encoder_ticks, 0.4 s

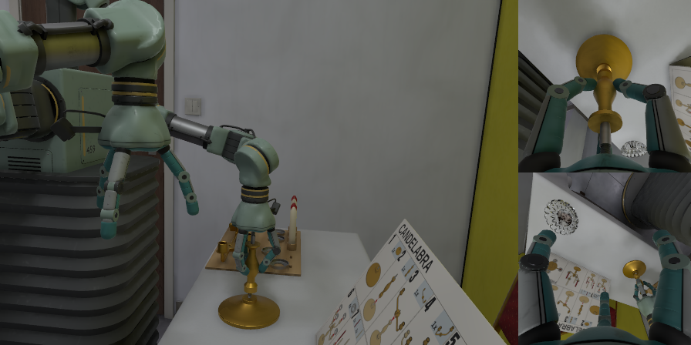R joints 101 72 -79 133 -119 130 106, 329 -329 309, 0 0 -100, 0 100 0, 142, tips 0 -82 147, 71 41 147, -71 41 147. L joints 74 7 -85 89 -143 113 46, 468 -42 113, -1 -1 -100, 100 3 -1, 28, tips 0 23 146, 19 -11 146, -18 -11 146. Torso joints 365. Base. Camera 551 -845 464, -9 98 -17, 99 10 4
3201,2864,1150,3558,691,3527,3259,142,0,-82,147,71,41,147,-71,41,147,2895,2128,1086,3065,426,3337,2568,28,0,23,146,19,-11,146,-18,-11,146,365,0,0,2048

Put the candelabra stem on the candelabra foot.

3201,2864,1151,3558,691,3527,3259,142,0,-82,147,71,41,147,-71,41,147,2885,2127,1079,3062,419,3333,2576,13,0,2,136,-7,4,130,7,4,130,365,0,0,2048
